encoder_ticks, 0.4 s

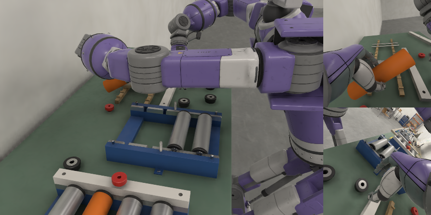R joints 129 72 -109 123 -58 57 110, 363 -172 896, 4 6 -100, -27 96 5, 57, tips 15 11 124, 24 83 126, 6 83 125, -10 40 66. L joints 116 10 -92 52 137 -59 -36, 565 -113 930, -39 -29 -88, -34 93 -15, 42, tips 16 -18 124, 21 -75 125, 4 -75 125, -13 -75 121. Torso joints 372. Base. Camera 243 773 1345, 18 -84 -51, -98 -21 1
3511,2872,810,3450,1391,2701,3298,57,15,11,124,24,83,126,6,83,125,-10,40,66,3366,2159,997,2644,3609,1375,1637,42,16,-18,124,21,-75,125,4,-75,125,-13,-75,121,372,0,0,2048

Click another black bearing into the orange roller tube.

3482,2834,784,3460,1347,2685,3328,57,15,11,124,24,83,126,6,83,125,-10,41,65,3338,2183,1029,2634,3639,1361,1674,27,16,-42,118,21,-61,122,4,-68,123,-13,-72,121,372,0,0,2048
